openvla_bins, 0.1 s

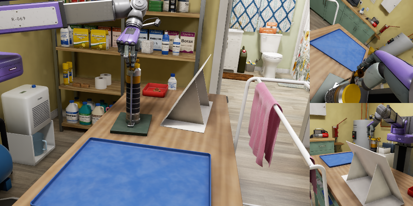R -88 -153 1046, -5 94 34, -24 32 -92, 22, tips 15 28 123, 24 65 123, 6 65 123, -8 29 65, -17 31 57. Base. Camera 503, 5 -94 -34

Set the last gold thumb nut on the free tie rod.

127 128 128 131 96 115 62 128 127 128 128 129 128 128 128 128 128 128 128 128 128 128 128 128 128
